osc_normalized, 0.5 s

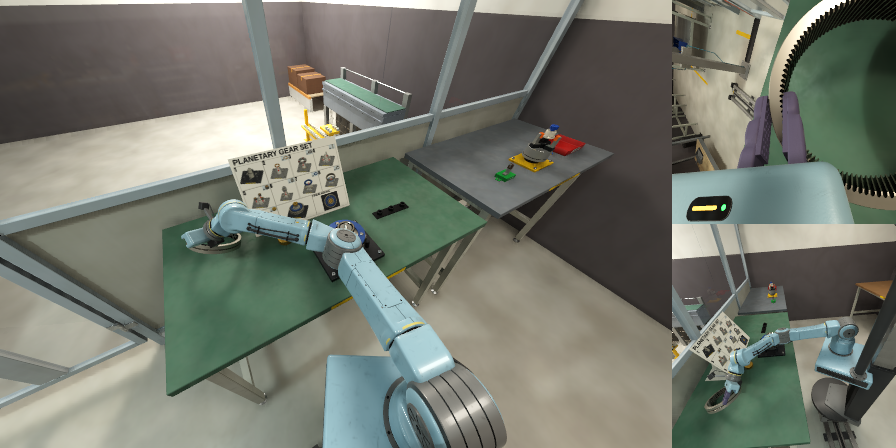R 472 653 106, -7 82 -57, 80 -30 -52, 12. Base. Head 2 46. Camera 21 188 671, 70 2 -72, 3 -100 0

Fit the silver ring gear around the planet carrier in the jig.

[0.126, -0.047, 0.223, 0.195, 0.528, -0.005, 1.00, 0.000, 0.000, 0.000, 0.000, 0.000]
